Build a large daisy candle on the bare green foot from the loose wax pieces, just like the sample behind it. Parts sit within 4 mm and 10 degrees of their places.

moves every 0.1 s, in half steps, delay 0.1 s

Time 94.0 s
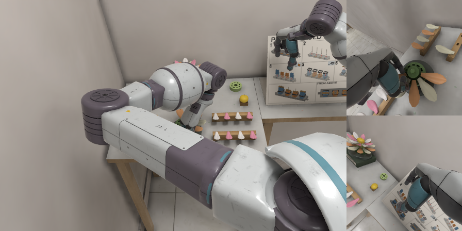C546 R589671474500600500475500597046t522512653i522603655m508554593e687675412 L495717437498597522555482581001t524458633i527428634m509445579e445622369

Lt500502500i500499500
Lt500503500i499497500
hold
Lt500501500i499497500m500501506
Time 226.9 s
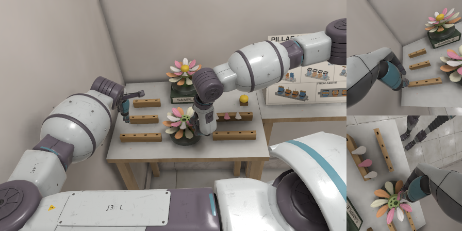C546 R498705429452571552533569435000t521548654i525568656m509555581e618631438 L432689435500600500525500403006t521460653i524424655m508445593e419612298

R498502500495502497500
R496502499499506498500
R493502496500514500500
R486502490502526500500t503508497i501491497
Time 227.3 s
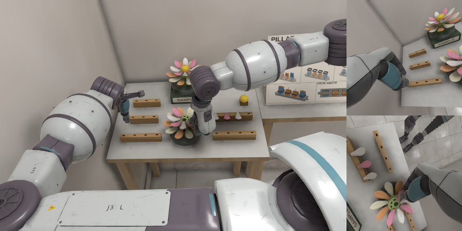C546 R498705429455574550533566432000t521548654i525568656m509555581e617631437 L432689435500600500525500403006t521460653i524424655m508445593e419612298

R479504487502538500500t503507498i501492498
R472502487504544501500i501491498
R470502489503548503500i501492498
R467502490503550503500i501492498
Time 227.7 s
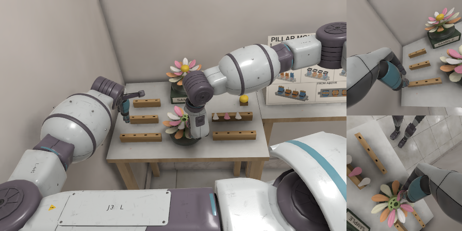C546 R494706427469573561515567427000t522547654i524568656m509555581e610633435 L432689435500600500525500403006t521460653i524424655m508445593e419612298

R469502492504550501500
R470502497504548501500t502509497i501491497e450528477
R471502499504542501500t502508498i501493498e457536475
R480502499504530501500i501492498
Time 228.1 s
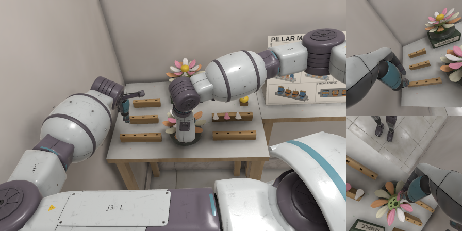C546 R488706426493571570487569429000t522547654i525567656m509555581e599636431 L432689435500600500525500403006t521460653i524424655m508445593e419612298

R487500503504520501500t502506498i501494498
R496502501t501502499i501497499
Rt500500499i500501500
Rt500501500i499503501
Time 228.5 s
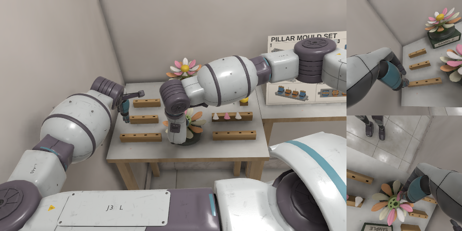C546 R486706426505569572475571434000t522544654i525565655m509555581e594639428 L432689434500600500525500403006t521460653i524424655m508445593e419612298

Ri499506501
Rt500501500i499507501
Rt500498500i499505500
Rt500495499i499508499m500500503
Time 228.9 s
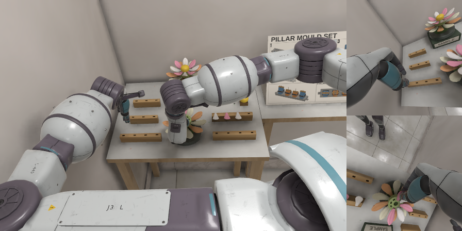C546 R486706426505569572475571434000t521544654i525567656m509555581e594639428 L432689435500600500525500403006t521460653i524424655m508445593e419612298

Rt500492498i498514499m500500507
Rt500495499i498515500m500500508
Rt500499500i499505500m500500507
Ri500498500m500499504
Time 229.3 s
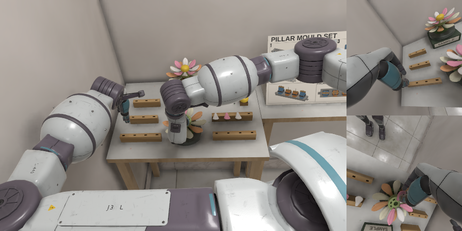C546 R486706426505569572475571434008t521538653i523579655m509555587e594639428 L432689435500600500525500403006t521460653i524424655m508445593e419612298

Rt500502500m500500503
R499496496
R498490489
R500482482m500500501
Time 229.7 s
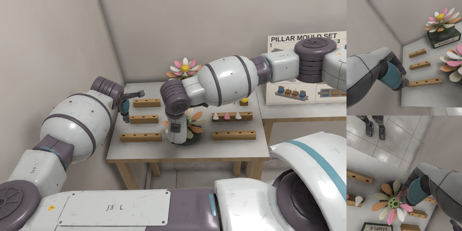C546 R486706426505569572475570433006t521539653i523577655m509554592e594639428 L432689435500600500525500403006t521460653i524424655m508445593e419612298

R506476477
R525478481
R548486495502500499500
R576496510504500499500
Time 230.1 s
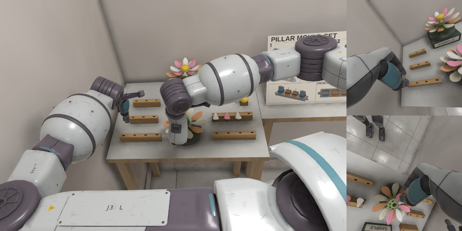C546 R488701421504569572475571434006t521540653i523577655m509554593e595637429 L432689434500600500525501403006t521460653i524424655m508445593e419612298

R594502521504498499500
R604508528504498499500
R606510528504500499500e599494526
R604510528504500499500
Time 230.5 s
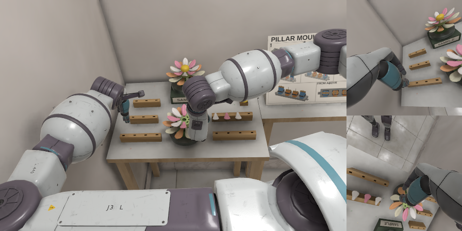C546 R507701425504567575476573436006t521540653i523577655m509554593e613637435 L432689435500600500525500403006t521460653i524424655m508445593e419612298

R604510528505500497500
R604512528507498498500
R599514526
R583522524504500499500
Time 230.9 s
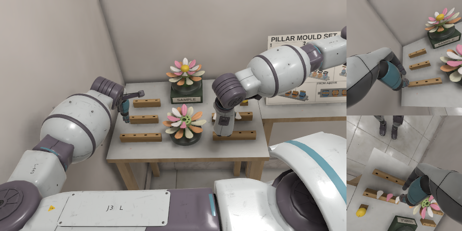C546 R532703432503563578478576439006t521540653i523577655m509554593e640636439 L432689435500600500525501403006t521460653i524424655m508445593e419612298

R562530523
R535540519
R515542516500500498500e514510495
R503534511
